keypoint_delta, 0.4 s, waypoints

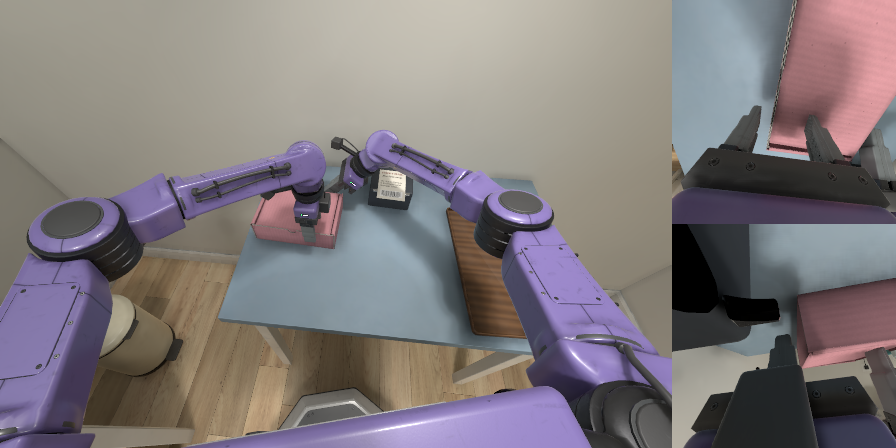R -18 586 565, -64 77 9, -13 0 -99, 0. L -59 560 415, 0 100 3, 14 -3 99, 62. Base. Head -8 53. Camera 634, 0 80 60, 100 0 0

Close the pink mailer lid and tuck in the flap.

R573459463476463541455451517 L507503457499501494500500503 B500500500
